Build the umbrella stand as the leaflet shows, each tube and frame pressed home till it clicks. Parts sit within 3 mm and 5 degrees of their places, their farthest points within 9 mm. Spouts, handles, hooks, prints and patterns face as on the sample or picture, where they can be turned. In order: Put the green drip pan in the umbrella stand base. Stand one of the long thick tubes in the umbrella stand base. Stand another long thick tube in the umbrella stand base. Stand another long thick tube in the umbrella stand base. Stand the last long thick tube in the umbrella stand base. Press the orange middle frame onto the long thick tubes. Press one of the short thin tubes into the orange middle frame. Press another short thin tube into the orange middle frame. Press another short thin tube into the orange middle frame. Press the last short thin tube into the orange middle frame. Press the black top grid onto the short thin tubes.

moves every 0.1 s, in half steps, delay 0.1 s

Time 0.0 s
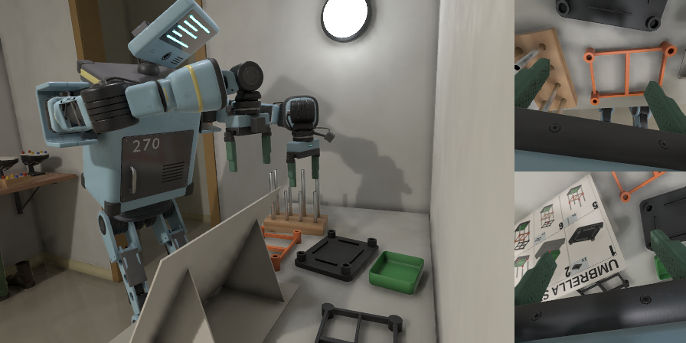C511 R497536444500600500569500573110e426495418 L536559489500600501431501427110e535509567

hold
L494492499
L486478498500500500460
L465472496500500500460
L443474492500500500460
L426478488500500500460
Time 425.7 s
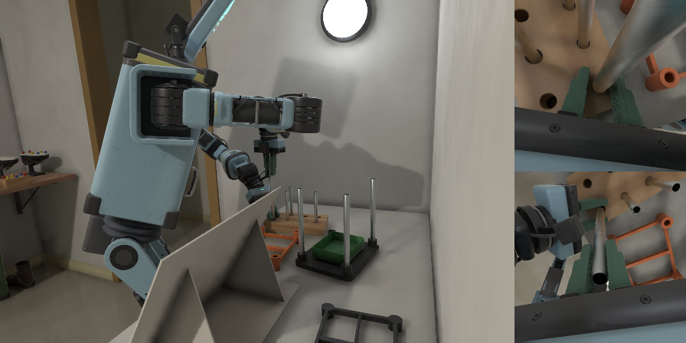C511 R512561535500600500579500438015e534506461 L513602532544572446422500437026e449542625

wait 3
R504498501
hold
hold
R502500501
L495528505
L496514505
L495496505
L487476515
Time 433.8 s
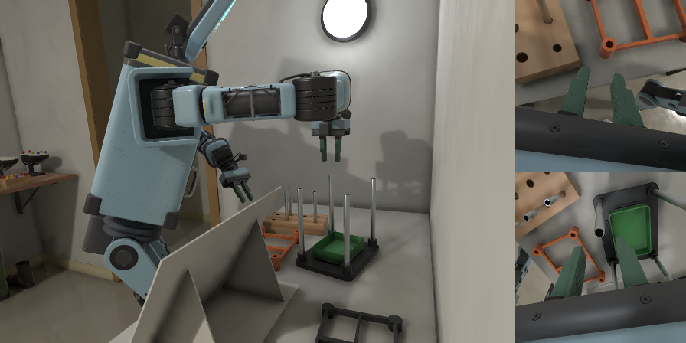C511 R560544498500600501579500438036e535496425 L489584533543574448423500436026e436538633

hold
R500500500
B500500499
B501499492
B502497480
B504495465
B505493452
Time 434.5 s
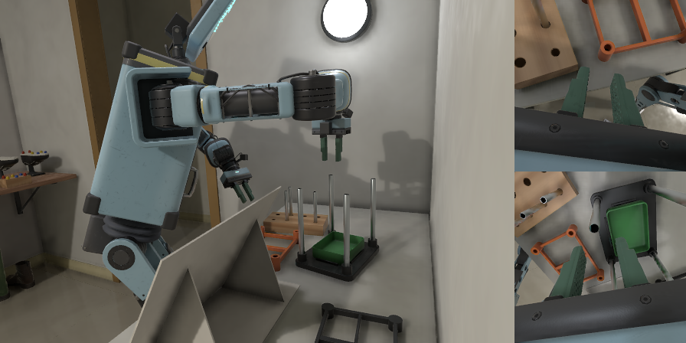C511 R560544495500600501577500436036e534496422 L490584531541574447421500438026e440538632

B506491442
B506489435
B507489430
B507489427
B507489429
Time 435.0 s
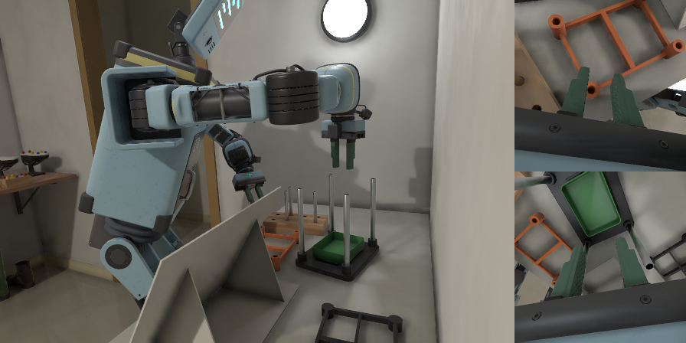C511 R561544460500600501561500420036e518496395 L500584511529574439409500458026e474538621

B507490434
B506491442
B505493452
B504495464
B502497478
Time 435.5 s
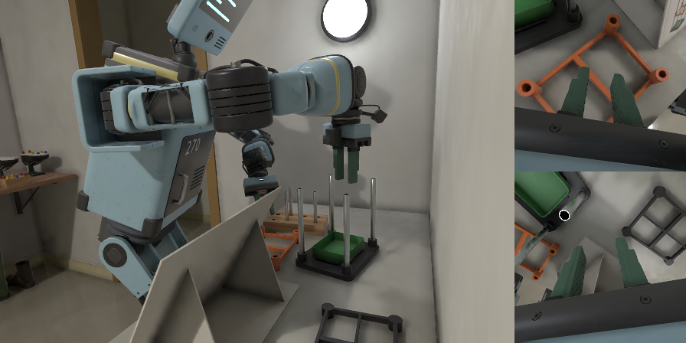C511 R552544424500600501540501408036e496496372 L506584488513574434402500480026e506538602

hold
hold
hold
hold
hold
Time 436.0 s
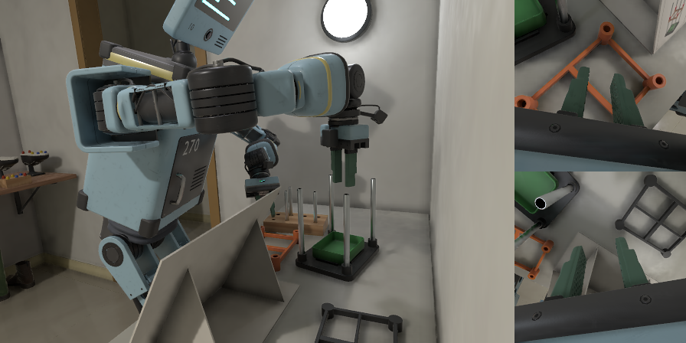C511 R550544419500600501537500407036e491496369 L506584485511574434401500484026e511538598

hold
hold
hold
E504507
E511523
E517535
